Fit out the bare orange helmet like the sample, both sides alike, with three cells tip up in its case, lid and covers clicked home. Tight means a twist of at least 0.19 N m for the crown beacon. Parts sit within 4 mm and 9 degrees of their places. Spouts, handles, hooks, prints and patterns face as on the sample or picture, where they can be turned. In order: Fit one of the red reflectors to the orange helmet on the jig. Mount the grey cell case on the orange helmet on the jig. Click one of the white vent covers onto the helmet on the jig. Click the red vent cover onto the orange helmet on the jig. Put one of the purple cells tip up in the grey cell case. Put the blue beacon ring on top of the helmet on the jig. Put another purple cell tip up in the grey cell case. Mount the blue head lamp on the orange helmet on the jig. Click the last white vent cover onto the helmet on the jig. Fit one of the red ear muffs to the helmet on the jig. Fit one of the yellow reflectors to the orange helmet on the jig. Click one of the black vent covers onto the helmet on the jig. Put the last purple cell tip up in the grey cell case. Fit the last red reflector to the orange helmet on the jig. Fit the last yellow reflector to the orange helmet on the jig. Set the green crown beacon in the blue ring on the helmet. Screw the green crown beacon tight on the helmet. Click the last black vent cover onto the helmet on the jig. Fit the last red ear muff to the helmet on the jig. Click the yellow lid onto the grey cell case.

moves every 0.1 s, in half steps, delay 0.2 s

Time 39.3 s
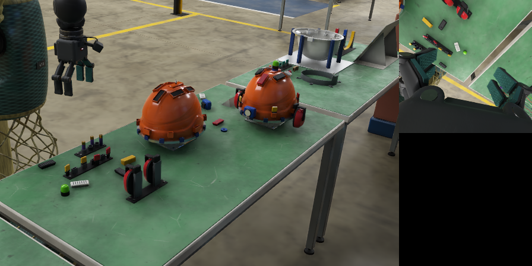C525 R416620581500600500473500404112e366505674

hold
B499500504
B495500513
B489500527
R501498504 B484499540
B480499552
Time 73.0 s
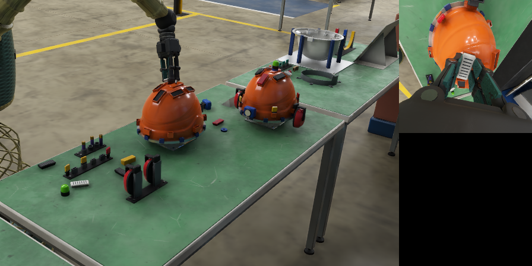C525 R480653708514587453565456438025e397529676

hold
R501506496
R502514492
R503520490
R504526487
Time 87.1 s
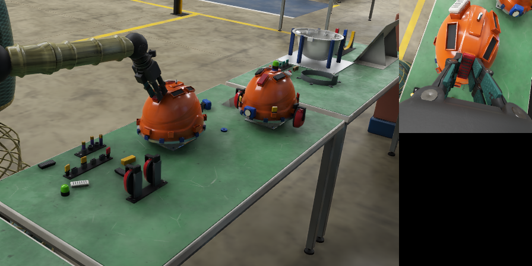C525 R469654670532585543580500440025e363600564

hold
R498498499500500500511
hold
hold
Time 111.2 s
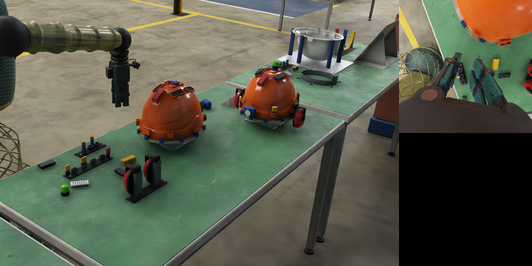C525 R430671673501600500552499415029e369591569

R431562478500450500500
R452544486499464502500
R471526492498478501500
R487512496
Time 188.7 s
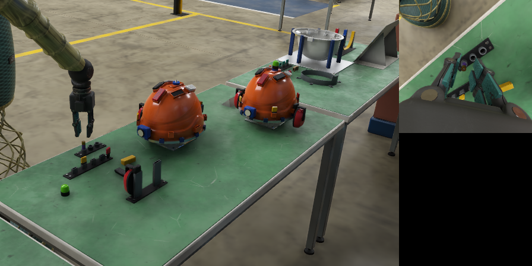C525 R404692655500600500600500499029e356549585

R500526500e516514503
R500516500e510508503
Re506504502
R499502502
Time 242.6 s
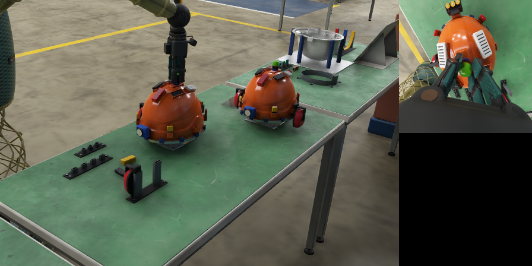C525 R485646693501600501513501401024e384536654

R500504500499612502500
R500502500499612502500
R500502500499614502500e491490572
R500502500499610502500
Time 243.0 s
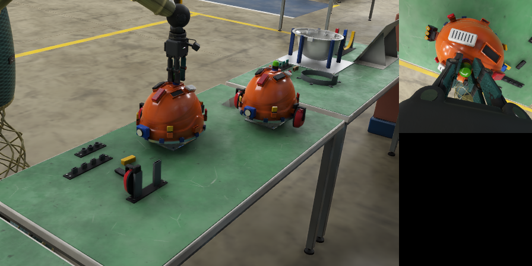C525 R485646693501600501435501424024e381532669

R498502499498598501500
R500502500498580501500
R500502500498548499500
hold
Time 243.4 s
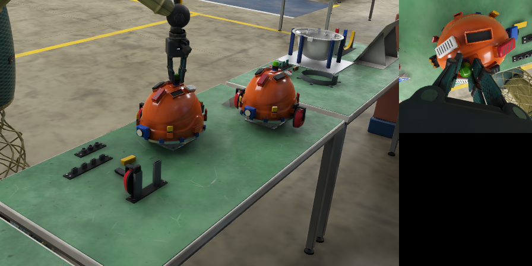C525 R485646693501600501401501487024e380531682

hold
hold
R499500502499500502513
R499500502499494502500
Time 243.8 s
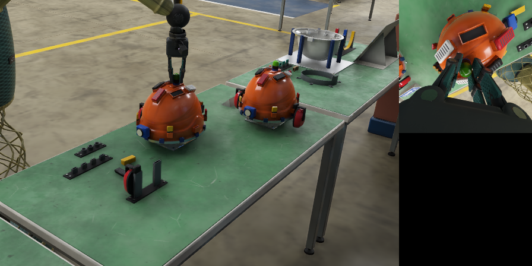C525 R485646693501600501400501494024e379531684

R500500500498466499500
R500498500498434499500e506500452
R500498500500410500500
R500500500502394501500
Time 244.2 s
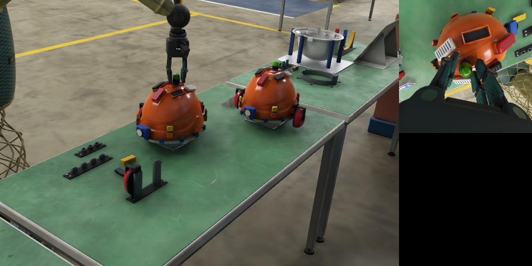C525 R485646693501600500405501470037e380531679

R500500500500390500500
R499498502500386500500
R499498502500386500500
R500500500500388500500e512522429
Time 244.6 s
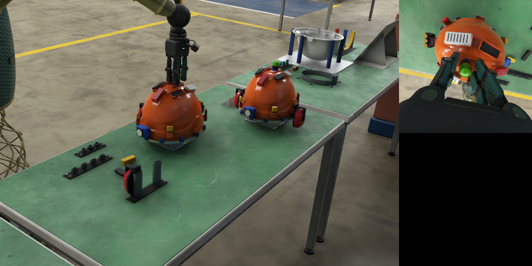C525 R485646693501600500456500410037e382533664

R499500502500388500500
R499500502502388501500
R499500502500388500500
R500500500500386500500e513534441
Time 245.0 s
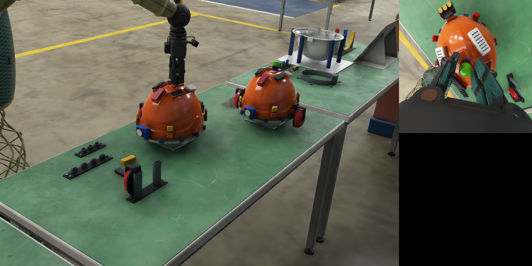C525 R485646693500600500537500407037e385538650

R498500501500388500500
R498502499500388500500
R499500502500388500500
R499500502502386501500e512540451
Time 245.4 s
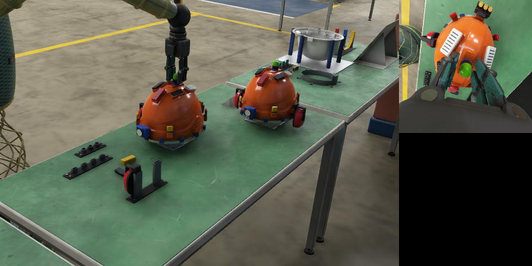C525 R485646693500600500594500466037e387545638

R500500500500388500500
R499502498500388500500e510540457
R498500501500388500500
R498500501500390500500
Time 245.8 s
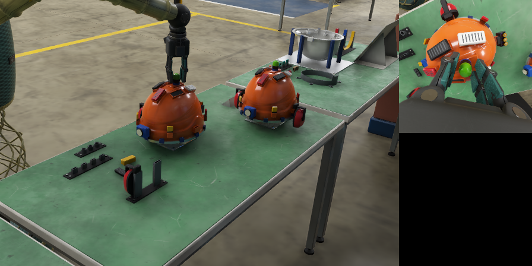C525 R485646693500600500588500548037e389553629

R499500502500400500500
R499500502500418500463e507528477
R500500500500452500500
hold
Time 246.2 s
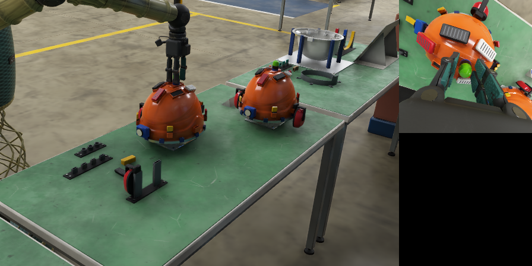C525 R485646693500600500533500594036e391559624

R499498502
R499498502500506500500
R499500502500534500500
R499502502500566500500
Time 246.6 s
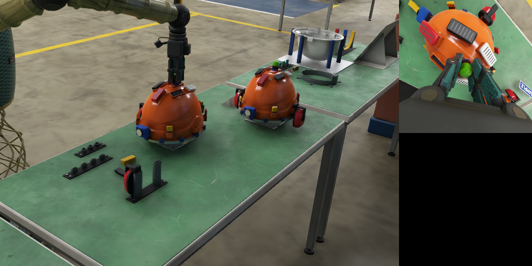C525 R485646693500600500528500596024e391560623

R499502502500590500500e494476521
R499502502500606500500
R499502502500610500500
R500502500500612500500e492466533
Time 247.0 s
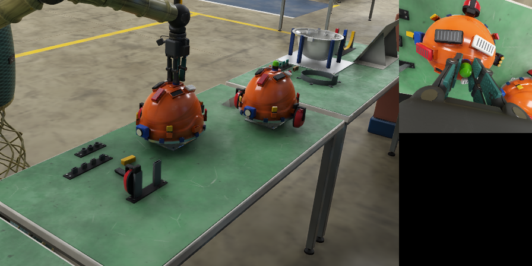C525 R485646693500600500579500562024e390555628

R500502500500612500500
R500502500500612500500
R500502500500612500500e491468545
R500502500499612502500
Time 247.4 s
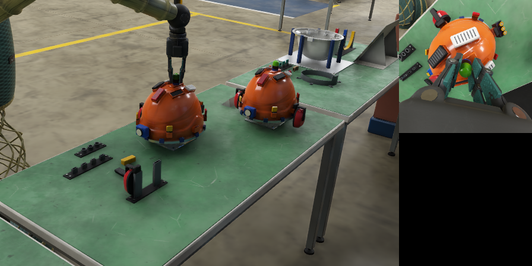C525 R485646693500600501598500483024e388547636

R502502501499612502500
R500502500499612502500e491470554
R500502500499612502500
R500502500499614502500
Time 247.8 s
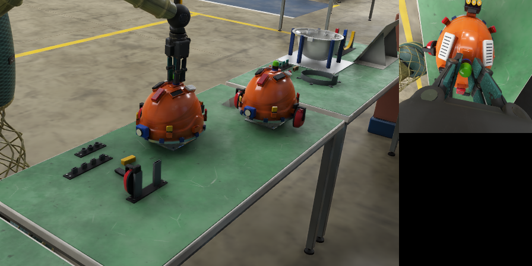C525 R485646693500600501553500415024e385540647

R500502500500612500500e490476562
R500502500500612500500
R500502500499612502500
R500502500499612502500e490486570
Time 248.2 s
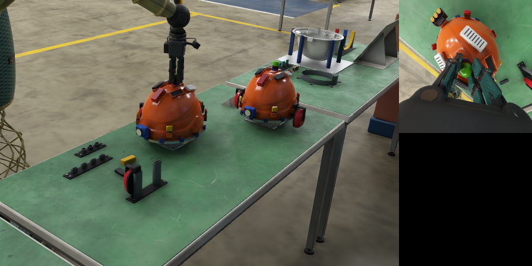C525 R485646693501600501471501404024e383534660

R500502500498612501500
R500502500498608501500
R499502502498596501500e494496565
R499502502498580501500
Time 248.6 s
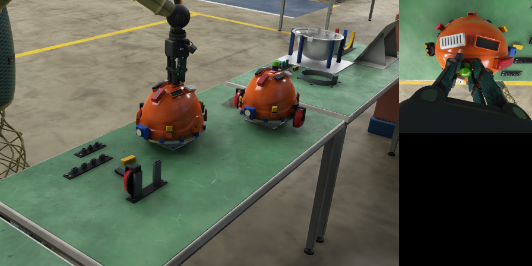C525 R485646693501600501410501457024e380532676

R500502500499548502500
R498502499500518500500
hold
hold
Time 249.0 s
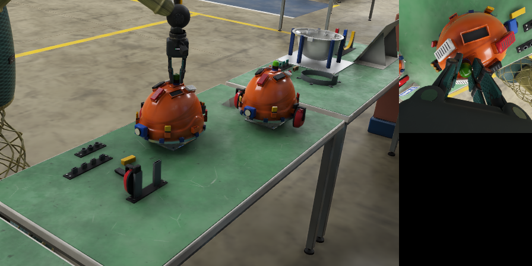C525 R485646693501600500400501493024e380531682

R498500501500502500512
R498498501500496500500
R499498502500468500500
R500498500500436500500
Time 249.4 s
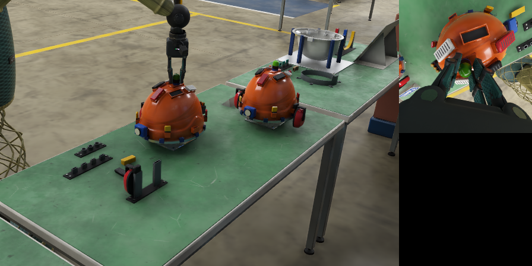C525 R485646693501600500400501492036e380531682

R501500498500410500500
R500500500500394500500
R501498502500390500500e512512424
R501498502500388500500
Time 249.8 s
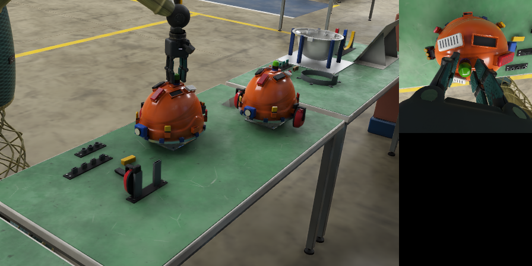C525 R485646693501600500424501436036e381532671

R500500500500388500500
R500502500500388500500
R499500502500386500500
R499498502502388501500e512530431
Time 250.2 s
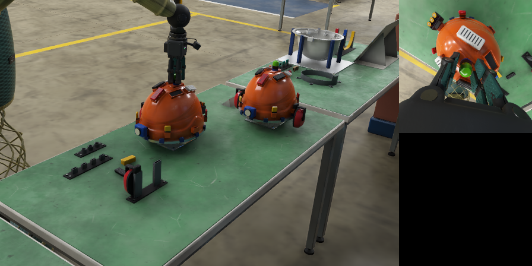C525 R485646693500600500497500400036e384536656

R498500501502388501500
R500500500500388500500
R499500502500386500500e511534447
R499500502500388500500
